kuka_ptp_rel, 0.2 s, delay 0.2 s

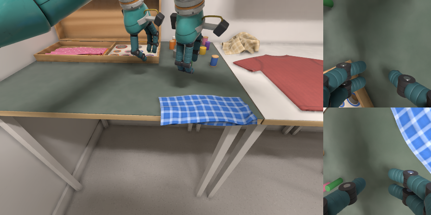R joints 105 19 -104 63 84 -64 -86, 598 -2 86, 34 -15 -93, -86 35 -37, 29, tips 0 -24 145, 12 22 147, -12 22 147. L joints 63 19 -16 65 30 -88 2, 656 147 84, 33 -11 -94, -87 35 -35, 29, tips 0 23 145, 12 -22 147, -12 -22 147. Torso joints 468. Base. Head 10 42. Camera 190 15 264, 73 13 -67, 18 -98 0

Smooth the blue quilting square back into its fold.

R: PTP_REL {A1 0.31, A2 4.72, A3 -1.62, A4 8.52, A5 -4.73, A6 2.49, A7 1.90}
R: GRIP(29.7)
L: PTP_REL {A1 -3.75, A2 -1.63, A3 -1.40, A4 7.61, A5 -4.29, A6 -2.30, A7 7.38}
L: GRIP(28.8)
